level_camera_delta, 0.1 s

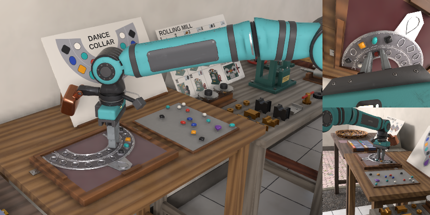R -129 592 1031, 0 100 0, -18 0 -98, 22. Camera 1450, 0 43 90, 100 -1 0

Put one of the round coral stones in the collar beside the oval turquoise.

R500500500501500500505
